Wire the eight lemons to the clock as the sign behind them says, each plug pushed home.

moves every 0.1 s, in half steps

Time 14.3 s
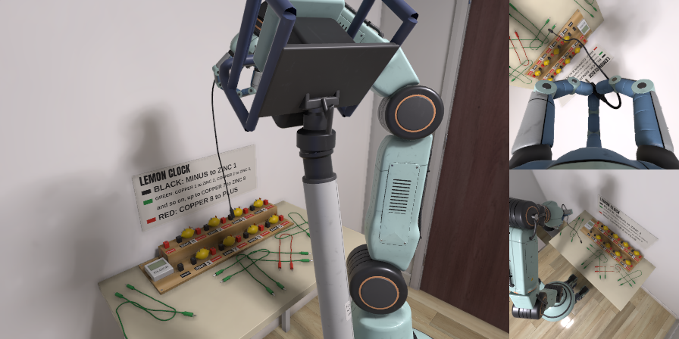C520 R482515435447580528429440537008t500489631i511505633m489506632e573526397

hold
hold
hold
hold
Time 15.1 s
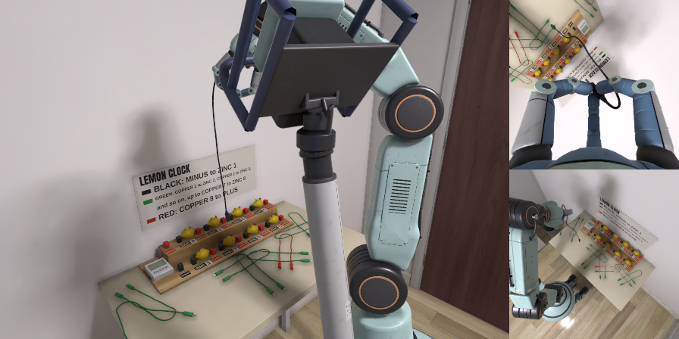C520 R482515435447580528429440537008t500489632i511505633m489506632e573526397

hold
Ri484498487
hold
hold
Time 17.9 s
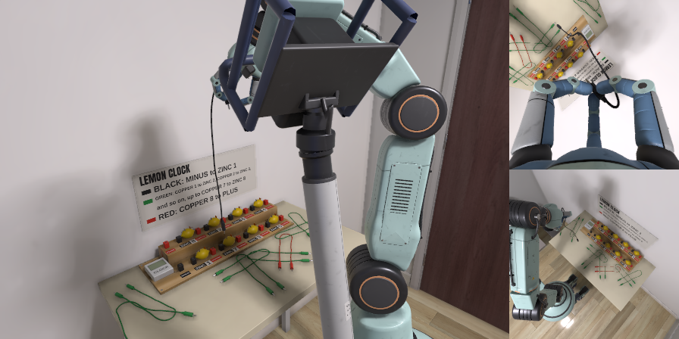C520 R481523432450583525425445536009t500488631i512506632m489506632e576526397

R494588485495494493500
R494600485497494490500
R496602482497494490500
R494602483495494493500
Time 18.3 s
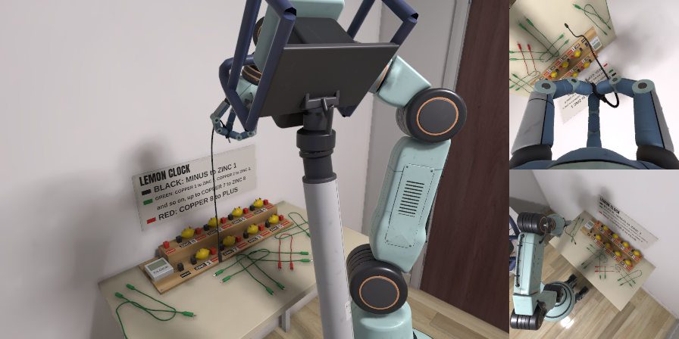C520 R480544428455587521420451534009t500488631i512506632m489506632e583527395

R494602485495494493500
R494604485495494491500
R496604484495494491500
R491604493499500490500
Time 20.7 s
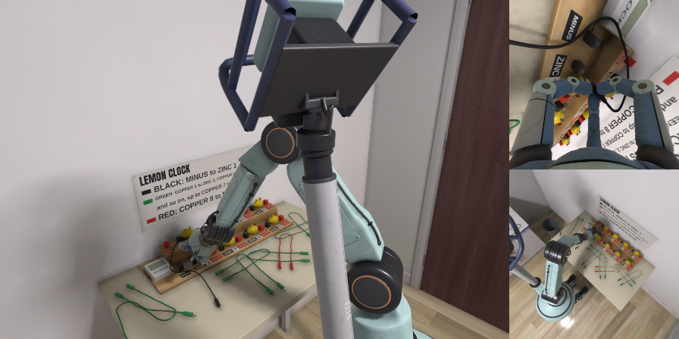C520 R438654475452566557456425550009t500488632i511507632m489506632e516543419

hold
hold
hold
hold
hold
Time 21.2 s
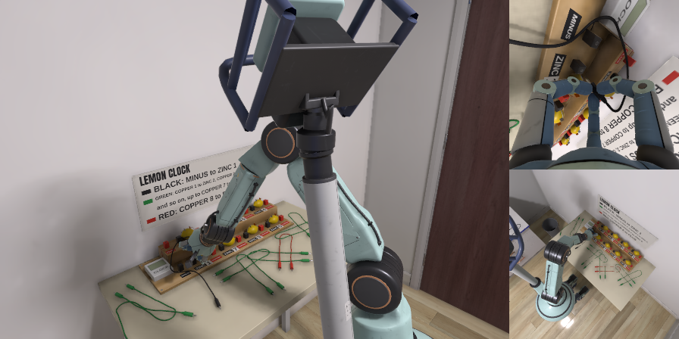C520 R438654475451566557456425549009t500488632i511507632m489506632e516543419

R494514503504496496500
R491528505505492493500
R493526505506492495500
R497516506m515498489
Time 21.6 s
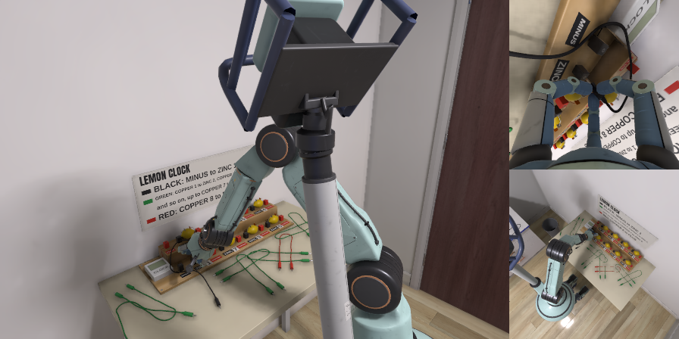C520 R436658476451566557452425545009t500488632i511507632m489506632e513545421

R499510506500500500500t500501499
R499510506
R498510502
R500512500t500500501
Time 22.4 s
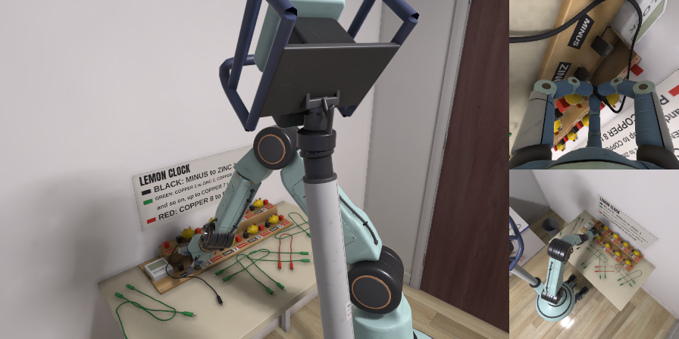C520 R436660477451565558452424545010t500489631i511509632m489508632e511547422

Ri486494489
hold
hold
R500498498
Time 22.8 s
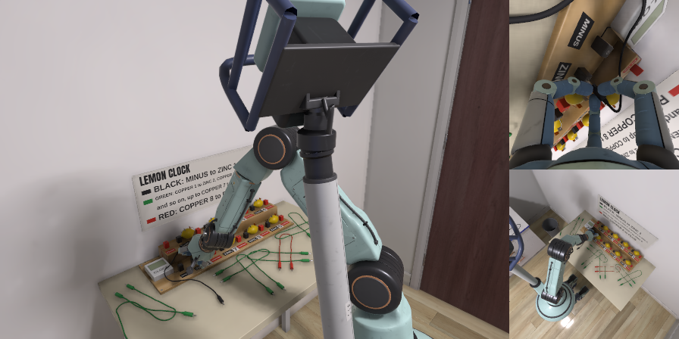C520 R436660477451565558452425545010t500489631i511508632m489508632e511547422

R500488498
R501478492t500501500
R503474488t500499501i489497493m511497493
R501482490
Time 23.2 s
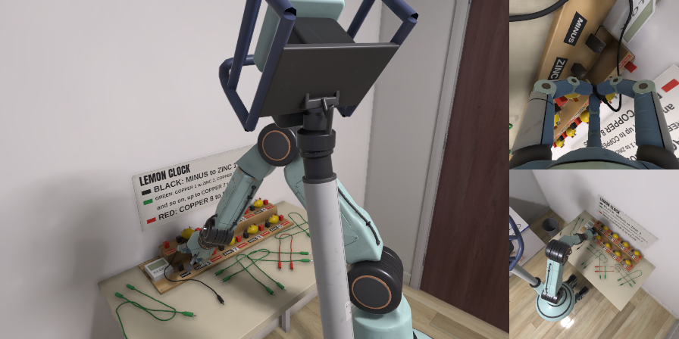C520 R437656475451566557452425545009t500488632i511507632m489507632e514544420

Ri488497492
Ri487496491
hold
Rt500501500
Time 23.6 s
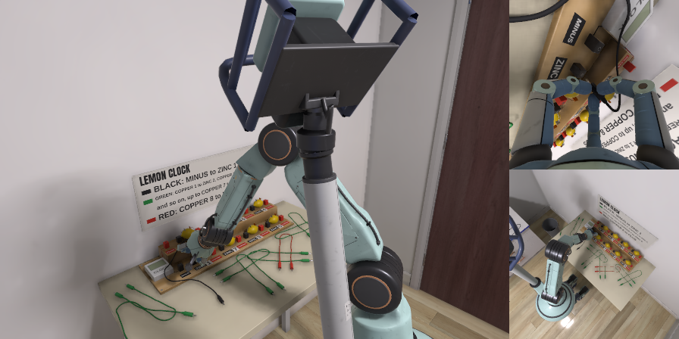C520 R436656475451566557452425545010t500487632i511507632m489506632e514544420

Rt500501499i488497492
hold
R502504500
R502510500i488496492
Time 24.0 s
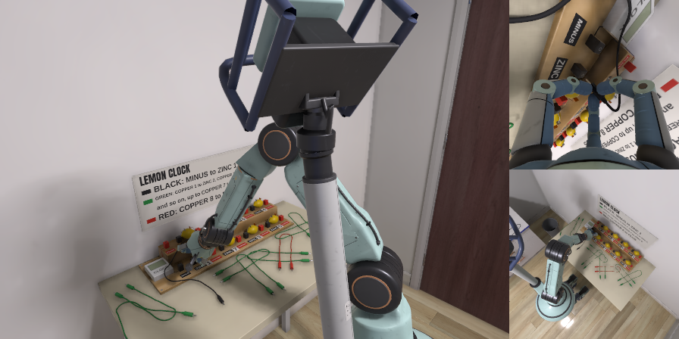C520 R437656475451566557452425545009t500488631i511507632m489506632e514544420

R500514502500500498500
R501514506
R499512506
R499510506
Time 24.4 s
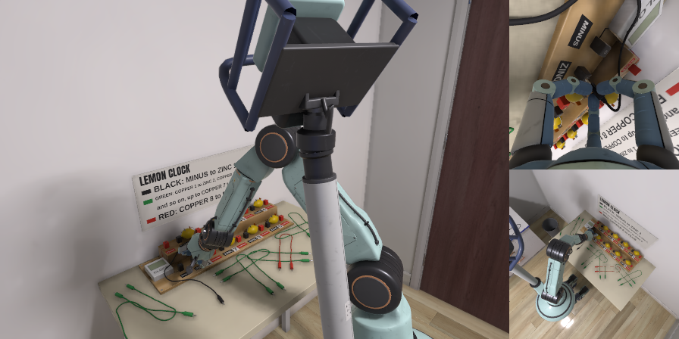C520 R437659476452566557451425545009t500488631i511507632m489506632e512546421

R498510504
R500510502
R502510500m512498492
R500510498t500501500m514497491
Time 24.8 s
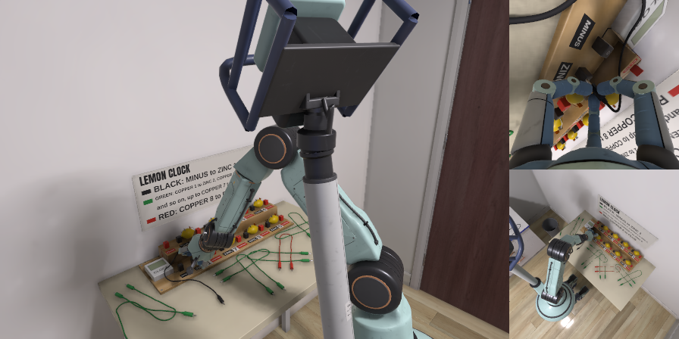C520 R437660476452566558452425545009t500488631i511508632m489507632e511547422

R500508498t500502499i487495491m515496490
Ri487494490
Rm515496490
hold
Rt500501500
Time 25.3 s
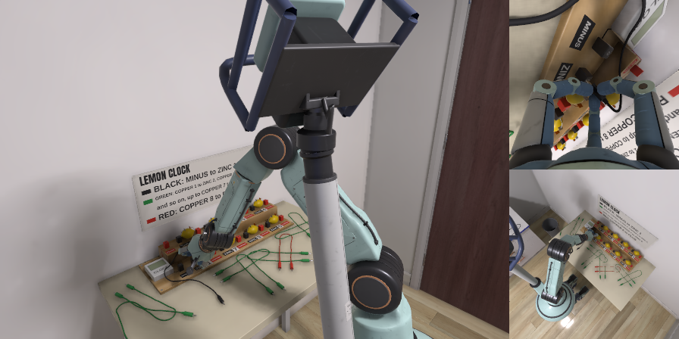C520 R437660476451566558452425545009t500489630i511508632m489507632e511547422

R500502500
R500494498
R500484496
R501476490t500499501i487497491m513497491
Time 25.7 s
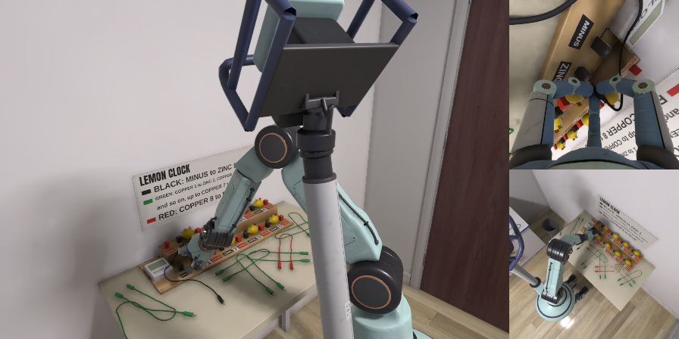C520 R437659476452566557451425545008t500489630i512506632m490507632e512546421

R503476490t500498502i488498493m510498493
R501488494
Ri487498492m511497493
Ri487497491
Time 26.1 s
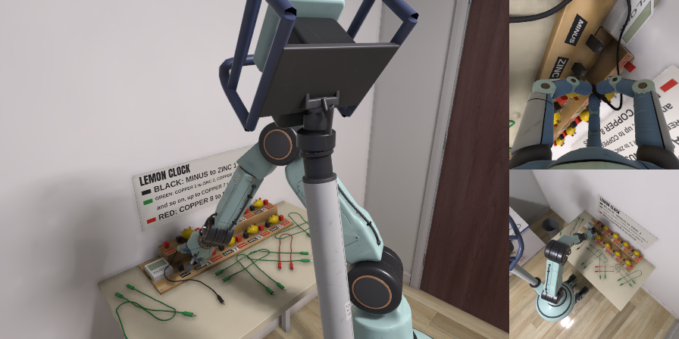C520 R437655474452566557451425545009t500488631i512506632m489506632e514544419

hold
R508502501498504504500
R525506505493510511500
R529510507493512513500i487498492
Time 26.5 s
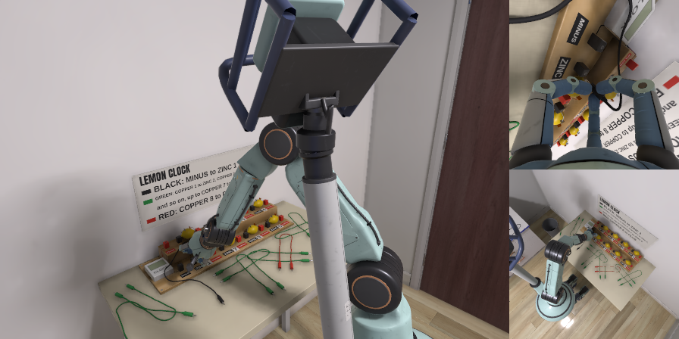C520 R439656475451566557456425549009t500487632i512505632m489506632e515543420

R519516506
R504520502498502502500
R500520500
R495516494
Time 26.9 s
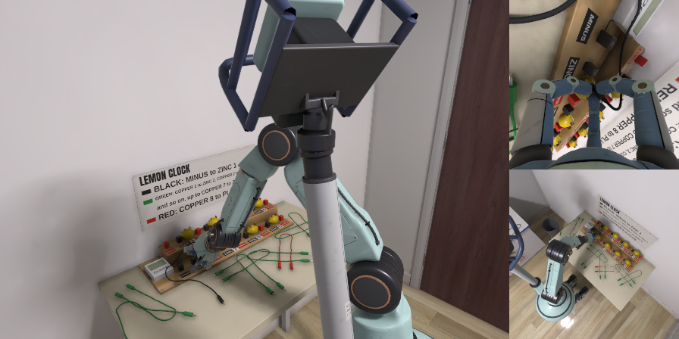C520 R441660475451565558460424551009t500487632i512506632m489506632e514545421

R486508487m511498493
R480502484
R478500484
R478498484
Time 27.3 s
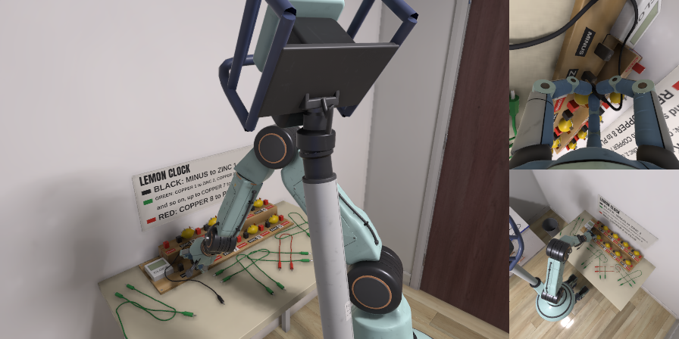C520 R438661472451565558460424551009t500487632i512506632m489506632e511546420

R476498485
R481494488
R489484493
R500478502
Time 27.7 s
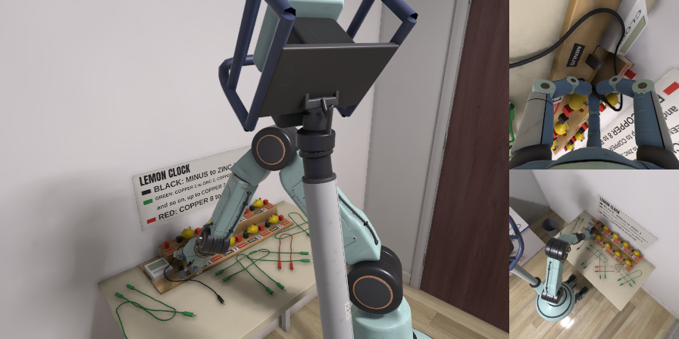C520 R434660470451565558460424551009t500487632i512506632m489506632e510546419

R512478513
R516484520
R512494521
R506500515
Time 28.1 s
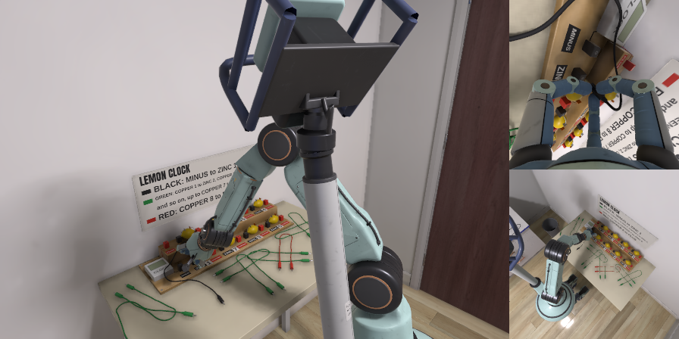C520 R436656473451565558460424551009t500487632i512506632m489506632e514544419

R501500508
R500500502
hold
hold
R498508502502498498500
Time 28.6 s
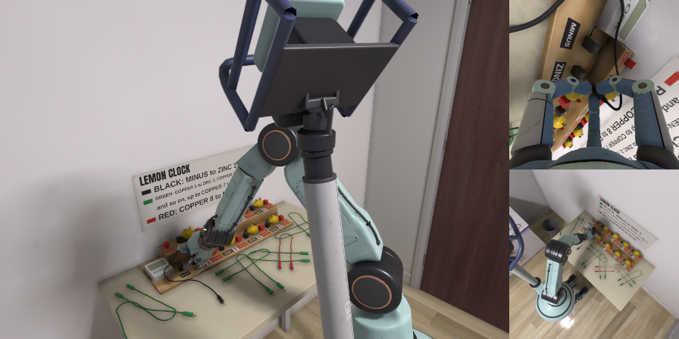C520 R437656474451565558460424551009t500487632i512506632m489506632e514544420

R499514506
R499514508t500501500
R499512508
R499510508
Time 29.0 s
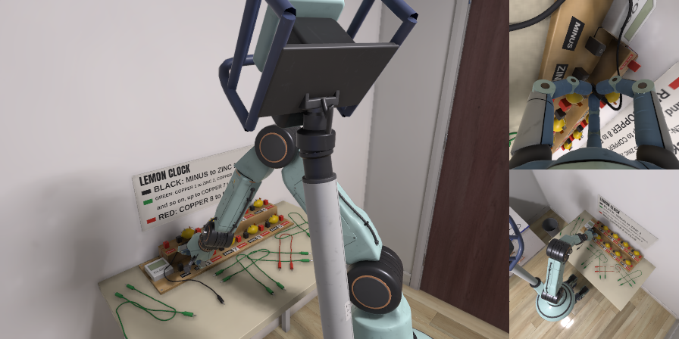C520 R436659476451565558459424550009t500488632i512506632m489506632e512546421

R499510506
R500512502
R502512498
Rt500501499m512496493
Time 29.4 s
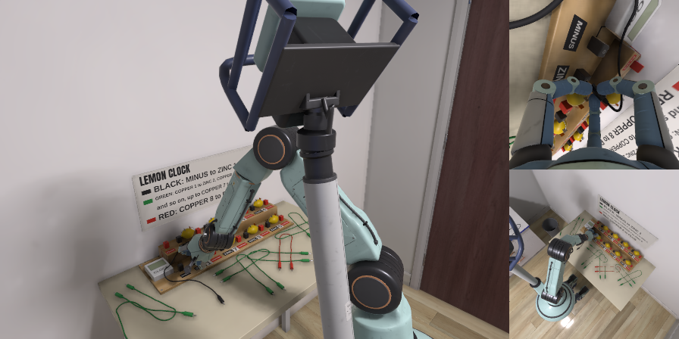C520 R436660476451565558459424550010t500488632i511507632m489507632e511547422

R500510498t500505496i490493492m511493492
Rt500506495i489492491m512492491
hold
Rt500502499i488493491
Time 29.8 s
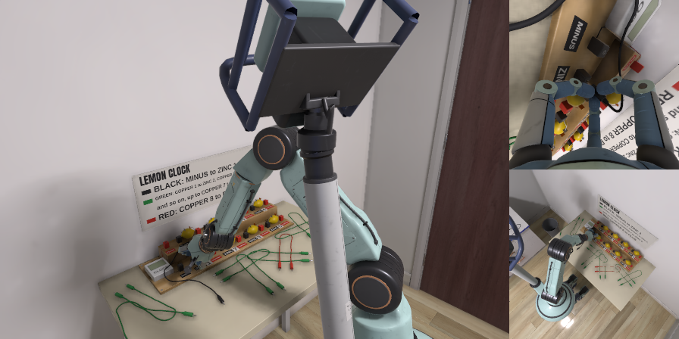C520 R436660476451565558459424550007t500492628i511507632m489507632e511547422

R500508500t500500501
R500498498
R500488496m513493491
R501480492i487495491
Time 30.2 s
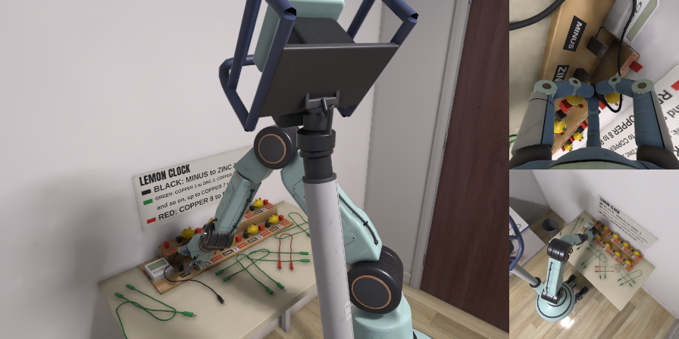C520 R436659476451565558459424550007t500491629i511505632m489505632e512546421

R503476490t500502500m513496491
R501484492
Rm514496490
Ri486497490
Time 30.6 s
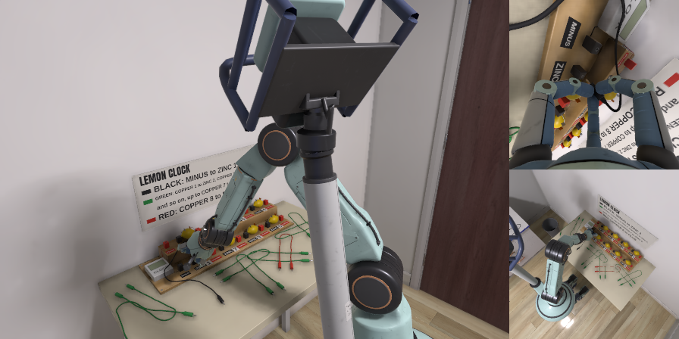C520 R436656474451565558459424550007t500491629i511505632m489505632e514544420

hold
R500500500500498498500
R498506504499496494500
R499512506501494492500t500501500
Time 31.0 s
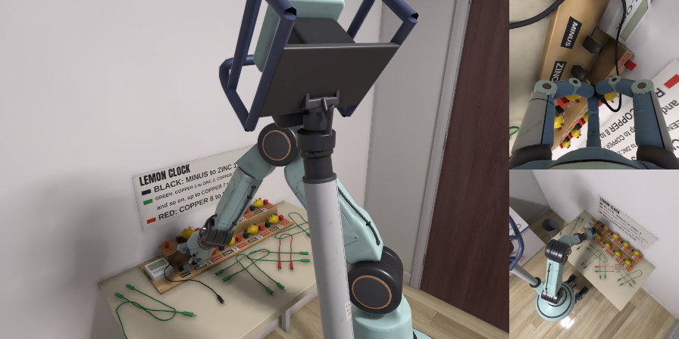C520 R436656475451566557457425550007t500491629i511505632m489505632e514544420

R499514506m514496490
R499512508
R499510508t500501501
R499510506i485497489
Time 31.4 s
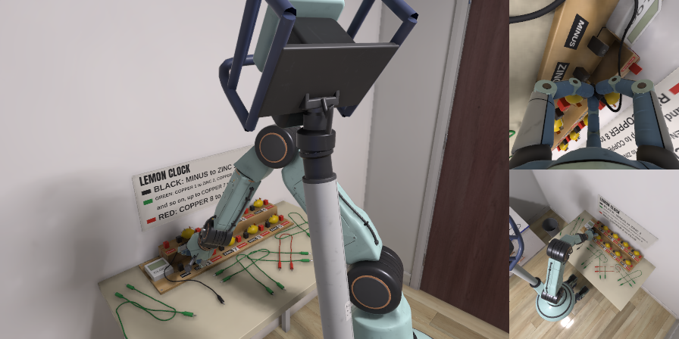C520 R436659476452567557454426549007t500491629i511505632m489505632e512546422

R500510502
R500510498t500500501
R500510496m515496489
hold
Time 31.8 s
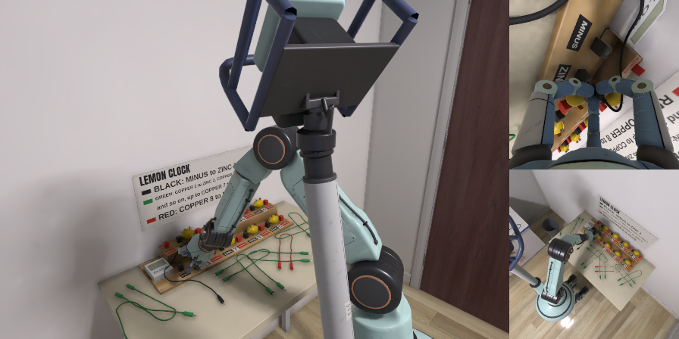C520 R436661477452567557454426548007t500491629i511505632m489506632e511547422

hold
Ri485497489
R502504500500500504500t500503499i481495485m519494485
R504506498501500510500i480494484m520493484
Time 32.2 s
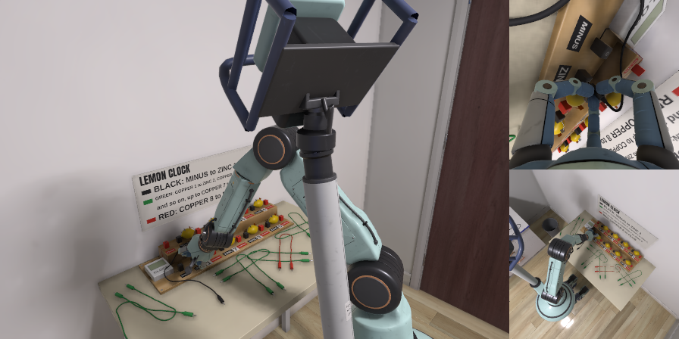C520 R436661477451566557455425548007t500491629i511505632m489506632e511547422

R504510498
R502516498i480495484m519493484
R502522498
R500524498t500501500i481494484m519493484
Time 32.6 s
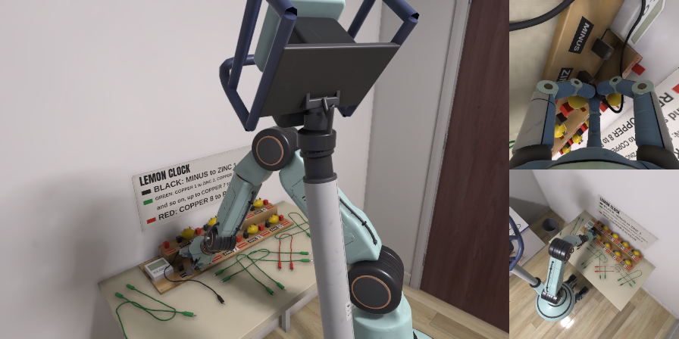C520 R436662477449564558458423548006t500493628i511507632m489507632e510548423

R502522498t500500501
hold
Rt500504497i484489487m517488487
hold
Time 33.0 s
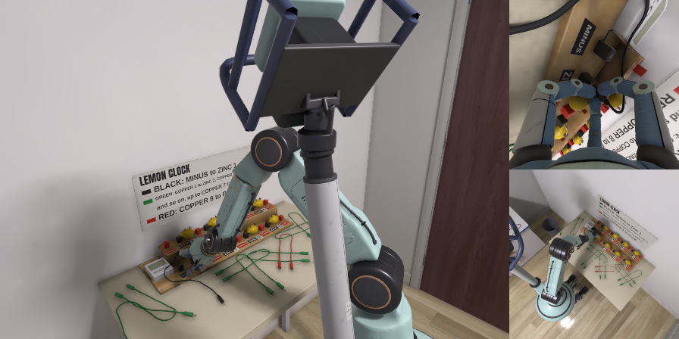C520 R436663477448563558458423547007t500493628i511508632m489509632e509549423

R502516496500500500500t500504496i483488486m517488486
R504516496502500504500i483488485m518488485
R506518495503500510500
R506522495i482488485
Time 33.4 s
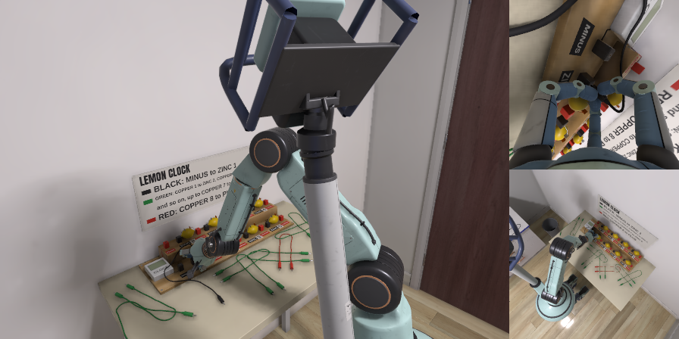C520 R436663477445559559463419545004t500497625i511508632m489508632e509550424

R505528493500500502500t500501500
R505530493
R505532493
R505526493i482488484m518487484
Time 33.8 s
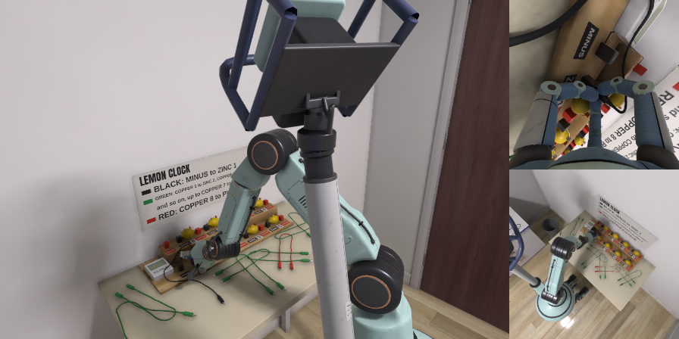C520 R436664477445558560463419545004t500498625i511508632m489509632e507551425

hold
hold
hold
R505514493t500498502i484489486m516488486
R505502493t500491505i493494493m507493493
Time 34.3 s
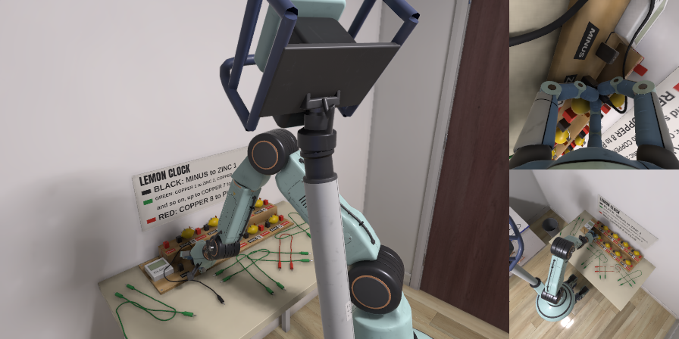C520 R436665477445559559463419546004t500498625i511508632m489509632e507551425

R505492493t500484508i504501499m496500499
R505486493t500482506i508504500m492503500
R504486496i509505500m492504500
Rt500493501i506504501
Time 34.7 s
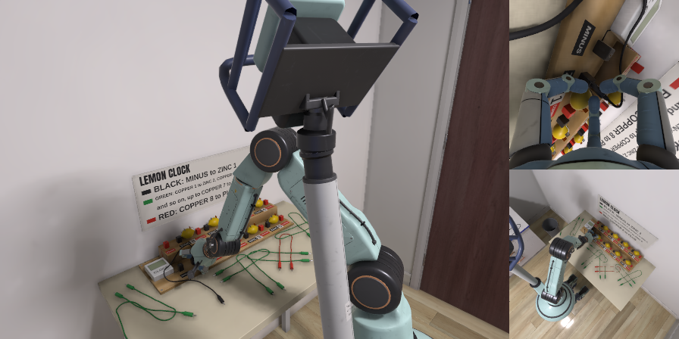C520 R437662476445559559462419546024t500480632i517510632m483510632e509549423

R500500500t500498501i502501501m498501501
hold
R502498498
R509488491
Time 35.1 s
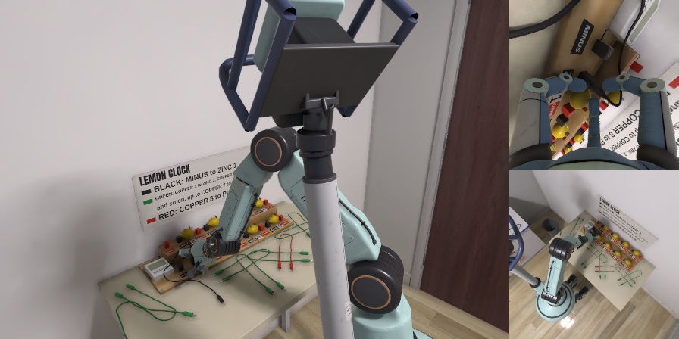C520 R437662476445559559462419546028t500478633i519511633m481511633e510549423

R518474480
R530458466
R535452458502500498500
R535458454511506489500
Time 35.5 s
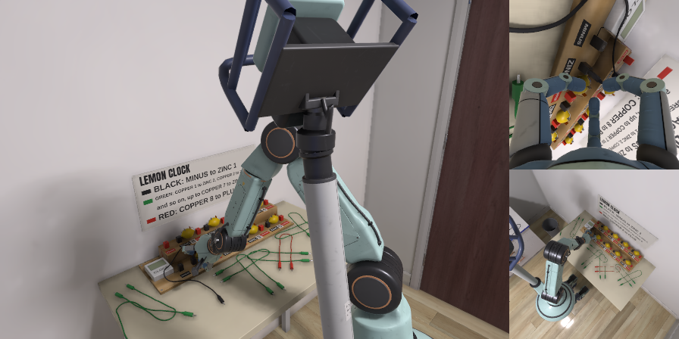C520 R443654469445559560462419545028t500478633i519511633m481511633e517541418

R531472452518512478500
R525484455520516465500
R522494461517520458500
R516502464509524455500
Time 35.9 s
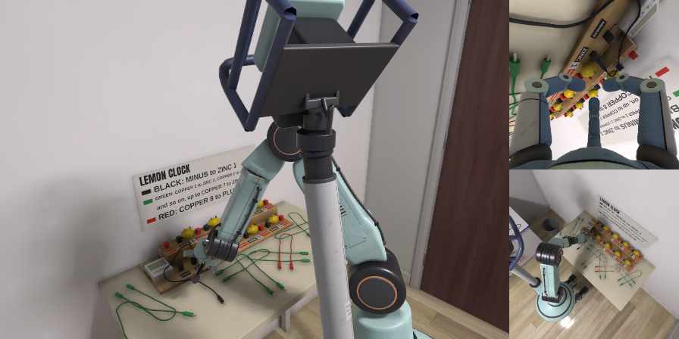C520 R450649460466560572449424539028t500478633i519511633m481511633e517539410

R512508466498526452500
R512510468484530451500
R513510470472532453500
R511508473461532458500
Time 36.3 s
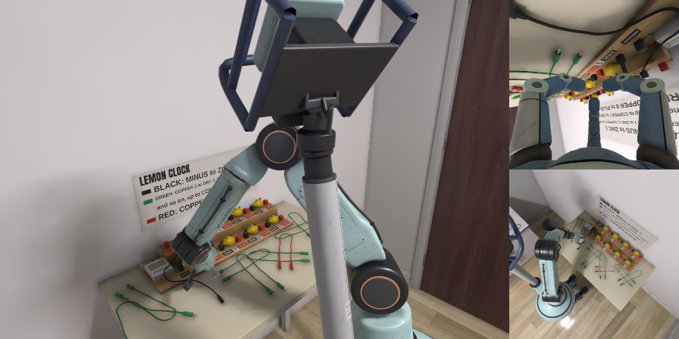C520 R453651454499570572437444554028t500478633i519511633m481511633e510543407

R509508477454530465500
R510508481446528472500
R510508483439524479500
R510510485438520487500
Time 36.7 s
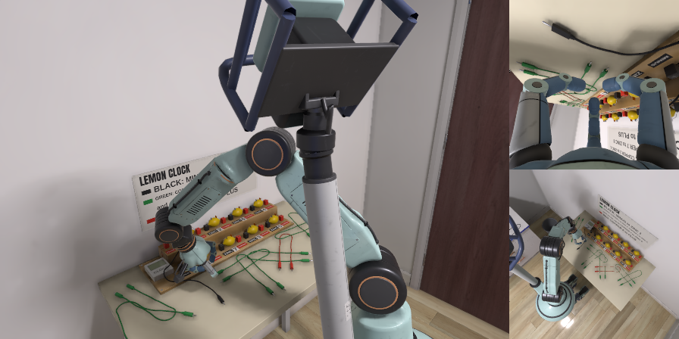C520 R457653447533588534443490581028t500478633i519511633m481511633e506547412

R512510484437518493500
R512510484435516497500
R512510484436514503500
R515510486442512507500
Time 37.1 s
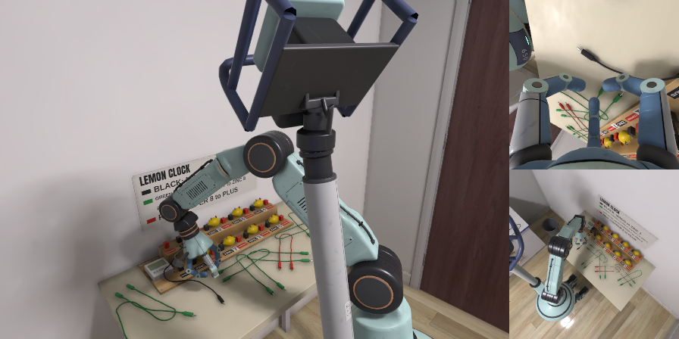C520 R460655442536592487452531582028t500478633i519511633m481511633e505552422

R515510488451510508500
R513510488460508507500
R509510489468506506500
R505506493482504504500
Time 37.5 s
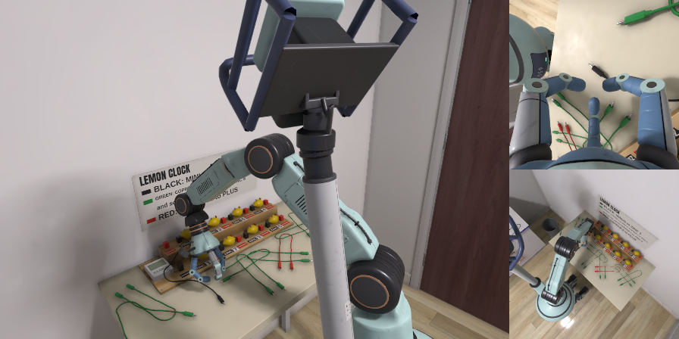C520 R462657439530586459455551573028t500478633i519511633m481511633e505555429

hold
hold
hold
R500500500
R502502498
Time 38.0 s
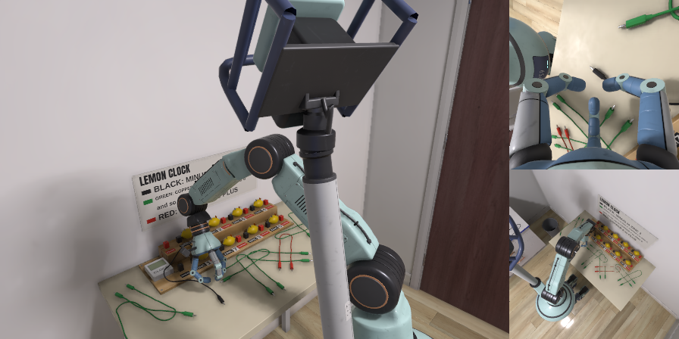C520 R462657438529584455455554571028t500478633i519511633m481511633e505556430

R507518491500498500500
R510536485500496498500
R512548482500496500500
R512552481500494500500
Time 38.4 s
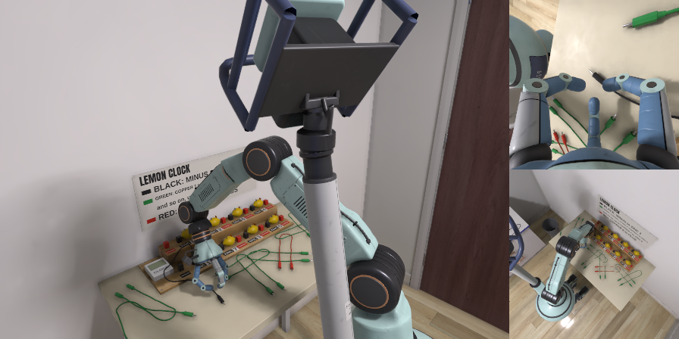C520 R464664435530584455454554570028t500478633i519511633m481511633e504557430

R508544485
R505536491
R504524498
R502516500
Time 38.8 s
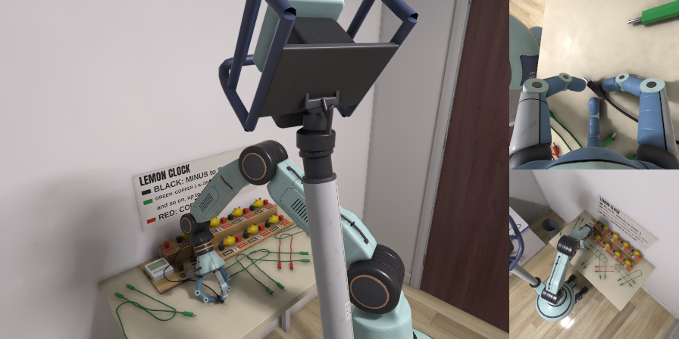C520 R465671433531584456452554569028t500478633i519511633m481511633e502560430

R502512500
R502510498i500503501m499502501
Rm499503501
Ri500505502m499504502
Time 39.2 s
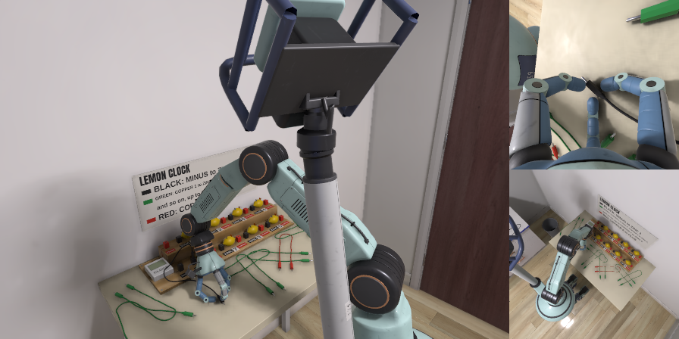C520 R465672433530585456452553570026t500478633i519508631m481509631e502560430

Rt500506500i496501502m504501502
Ri496501501m504500501
Ri496500501m504500501
Rt500504500i495500501m504500501
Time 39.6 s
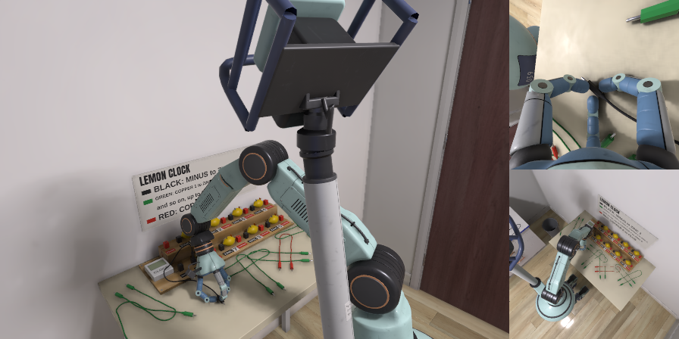C520 R465672433530585456452553570019t500483633i516507632m484507632e502560430

Rt500504500m504500501
Rt500499500i495500501m505500501
Ri495499500m505499500
Ri495499500m505499500
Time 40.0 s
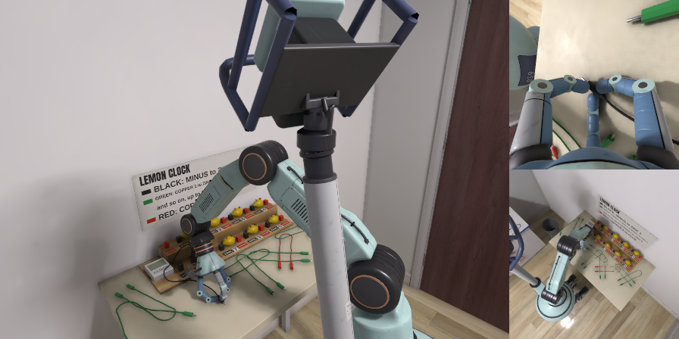C520 R465672433531585456452553570013t500483633i512505633m488505633e502560430

Rt500500499i499502500m501501500
Rt500504498i495500497m505500497
Rm505500497
Rt500504499i494499497m506499497
